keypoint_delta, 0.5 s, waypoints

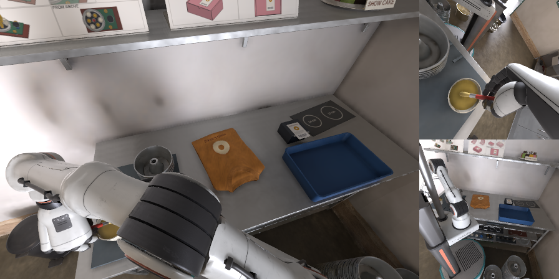R -408 644 144, -29 94 18, 41 29 -87, 7, tips 21 53 175, 33 81 177, 10 81 180, -14 61 80, -31 59 72. Base. Head 26 50. Camera 1645, 0 77 64, 100 0 0

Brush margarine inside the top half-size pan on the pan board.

R473489472502502494497498506t501517494i499494498m498487494r500500500l501500500 B500500500
